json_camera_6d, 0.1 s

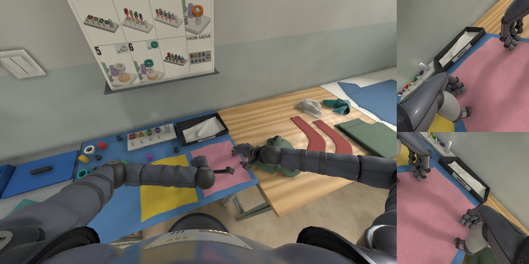R 212 144 706, -2 62 79, -49 -69 53, 35, tips 15 22 124, 21 72 125, 4 72 125, -13 73 122, -28 75 110. L 23 191 670, 2 61 80, 17 78 -60, 36, tips 15 -21 124, 21 -72 125, 4 -73 125, -12 -73 122, -28 -75 109. Base. Head 0 52. Camera 660, 0 -62 -79
{"right": {"position": [0.212, 0.144, 0.706], "rotation": [-0.870, 0.376, -0.318, -0.492, -0.692, 0.528], "gripper": 0.035, "thumb": [0.015, 0.022, 0.124], "index": [0.021, 0.072, 0.125], "middle": [0.004, 0.072, 0.125], "ring": [-0.013, 0.073, 0.122], "little": [-0.028, 0.075, 0.110]}, "left": {"position": [0.023, 0.191, 0.670], "rotation": [0.986, -0.143, 0.086, 0.166, 0.783, -0.599], "gripper": 0.036, "thumb": [0.015, -0.021, 0.124], "index": [0.021, -0.072, 0.125], "middle": [0.004, -0.073, 0.125], "ring": [-0.012, -0.073, 0.122], "little": [-0.028, -0.075, 0.109]}, "base": [0.000, 0.000, 0.000], "head": [0.000, 0.907]}

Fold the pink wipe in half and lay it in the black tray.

{"right": {"position": [0.212, 0.145, 0.709], "rotation": [-0.870, 0.376, -0.319, -0.493, -0.692, 0.528], "gripper": 0.036, "thumb": [0.015, 0.021, 0.124], "index": [0.021, 0.072, 0.125], "middle": [0.004, 0.072, 0.125], "ring": [-0.012, 0.073, 0.122], "little": [-0.028, 0.075, 0.110]}, "left": {"position": [0.023, 0.194, 0.673], "rotation": [0.986, -0.142, 0.088, 0.166, 0.782, -0.600], "gripper": 0.036, "thumb": [0.015, -0.021, 0.125], "index": [0.021, -0.072, 0.126], "middle": [0.004, -0.073, 0.125], "ring": [-0.012, -0.072, 0.122], "little": [-0.028, -0.075, 0.109]}, "base": [0.000, 0.000, 0.000], "head": [0.001, 0.907]}
